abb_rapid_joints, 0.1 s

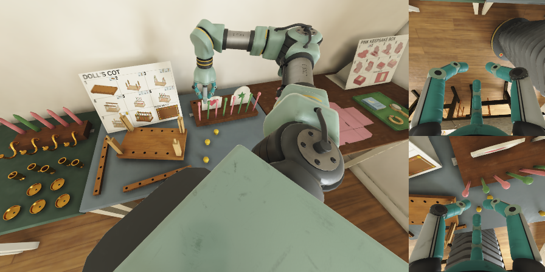R joints 103 71 -101 106 -121 110 -17, 432 -422 197, -1 0 -100, -96 -27 1, 27, tips 0 -22 147, 19 11 146, -19 11 146. L joints 119 74 -92 123 -120 137 -89, 339 369 325, 0 0 -100, 0 -100 0, 38, tips 0 27 147, 23 -14 147, -23 -13 147. Torso joints 363. Base. Head -46 54. Camera 75 -52 607, 40 -42 -81, -72 -70 0
T_ROB_R: MoveAbsJ [102.7,71.3,-101.0,105.8,-121.0,109.6,-17.0], vmax, fine, tool0;
T_ROB_R: g_MoveTo 27.4;
T_ROB_R: Set_thumb [0.0,-22.0,146.6];
T_ROB_R: Set_index [18.6,10.7,146.3];
T_ROB_R: Set_middle [-18.8,10.8,146.4];
T_ROB_L: MoveAbsJ [119.2,74.0,-91.7,123.1,-119.9,136.8,-89.2], vmax, fine, tool0;
T_ROB_L: g_MoveTo 37.5;
T_ROB_L: Set_thumb [0.0,27.1,146.7];
T_ROB_L: Set_index [22.9,-13.6,146.5];
T_ROB_L: Set_middle [-22.9,-13.5,146.5];
Set_torso [363.0];
Set_base [0.0,0.0,0.0];
Set_head [-45.8,54.3];

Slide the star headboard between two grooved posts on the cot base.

T_ROB_R: MoveAbsJ [103.2,76.4,-101.2,100.9,-122.6,111.3,-17.3], vmax, fine, tool0;
T_ROB_R: g_MoveTo 27.7;
T_ROB_R: Set_thumb [0.0,-22.3,146.6];
T_ROB_R: Set_index [18.2,10.2,146.2];
T_ROB_R: Set_middle [-19.5,10.9,146.9];
T_ROB_L: g_MoveTo 38.0;
T_ROB_L: Set_thumb [0.0,27.5,147.0];
T_ROB_L: Set_index [23.1,-13.9,146.6];
T_ROB_L: Set_middle [-23.1,-13.7,146.6];
Set_base [0.0,-0.1,0.0];
